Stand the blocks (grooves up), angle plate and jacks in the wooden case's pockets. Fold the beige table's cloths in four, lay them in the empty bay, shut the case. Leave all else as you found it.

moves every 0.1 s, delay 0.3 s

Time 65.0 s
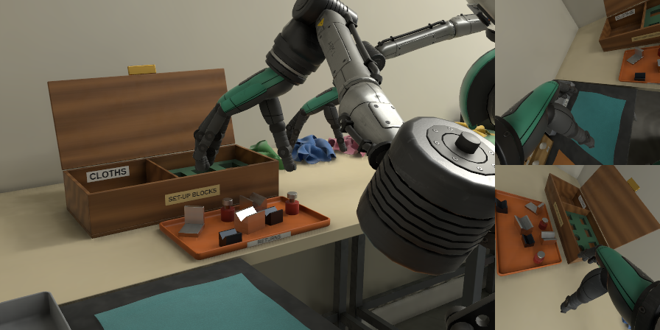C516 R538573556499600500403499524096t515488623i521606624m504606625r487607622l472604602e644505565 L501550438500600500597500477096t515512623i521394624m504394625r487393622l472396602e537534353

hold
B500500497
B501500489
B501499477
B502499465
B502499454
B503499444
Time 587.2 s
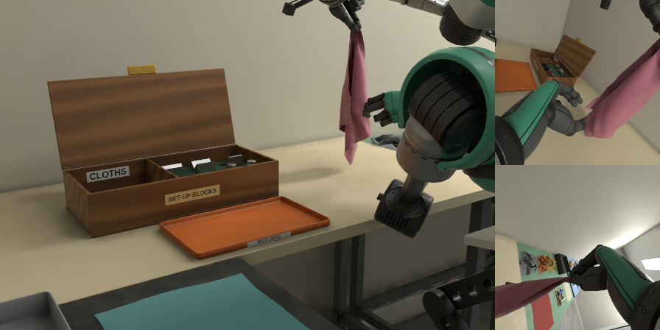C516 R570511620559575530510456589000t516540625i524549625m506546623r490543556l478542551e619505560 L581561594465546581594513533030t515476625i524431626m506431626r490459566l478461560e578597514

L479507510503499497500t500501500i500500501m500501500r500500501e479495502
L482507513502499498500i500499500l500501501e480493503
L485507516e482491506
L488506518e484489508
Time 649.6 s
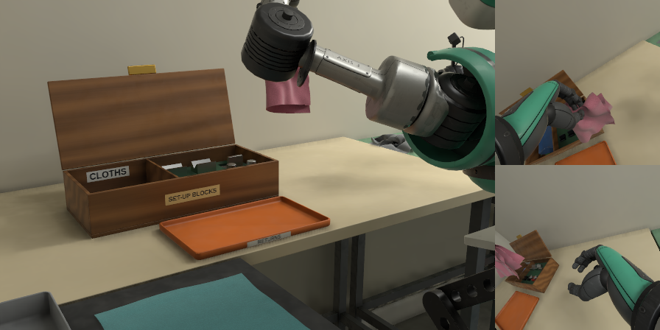C516 R594555612421539452448500585030t515525624i524569625m506570625r490540566l479540560e723540582 L525523572510599505552499415000t517458623i523443624m506444624r490457556l478458551e513511474

R494497496496500507500 L528499526502500498500
R494496497496500507500 L527499526501500498500
R494497497496500506500 L524499523501500498500
R495498498497500505500 L519499518
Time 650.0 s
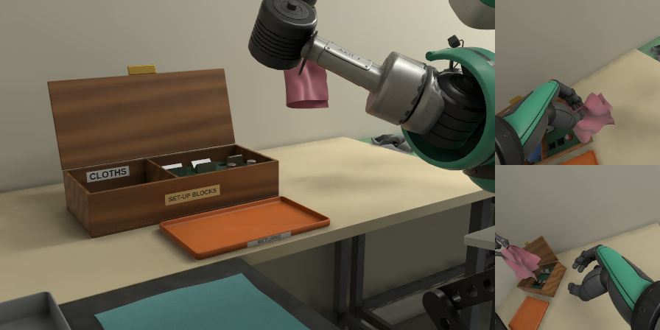C516 R591553611418528450448500585030t515525624i524569625m506570625r490540566l479540560e722541583 L536522583513599507552499415000t517458623i523443624m506444624r490457556l478458551e516508484

R497498498498501503500 L512499512501500499500
R498498498499500502500 L507499507
L503499502
L502499500501500500500
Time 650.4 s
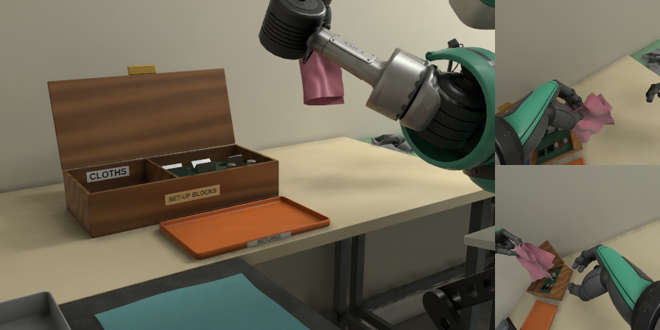C516 R589552610416519449448500585030t515525624i524569625m506570625r490540566l479540560e721544584 L546522593515599508552499415000t517458623i523443624m506444624r490457556l478458551e520505493

hold
hold
hold
hold
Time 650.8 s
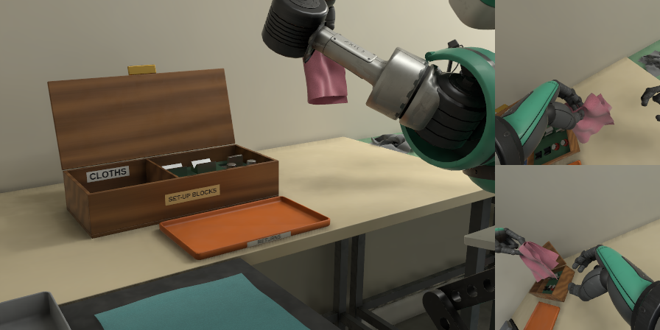C516 R588552609416517448448500585030t515525624i524569625m506570625r490540566l479540560e720545584 L548522595515598508552499415000t517458623i523443624m506444624r490457556l478458551e521505495

hold
R499499499
hold
hold
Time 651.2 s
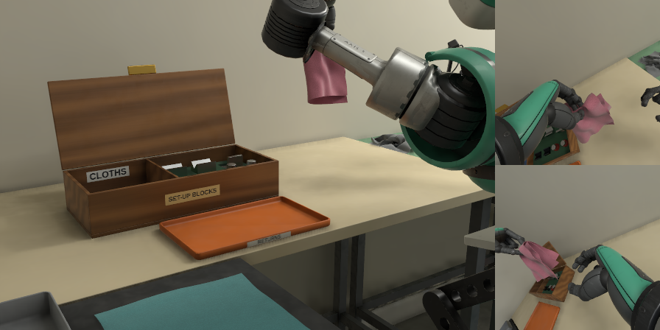C516 R588552609416517448448500585030t515525624i524569625m506570625r490540566l479540560e720545584 L548522595515598509552500415000t517458623i523443624m506444624r490457556l478458551e521505495

hold
hold
R499499499t500504500i500497500m500497500
R496498499i500499500m500499500
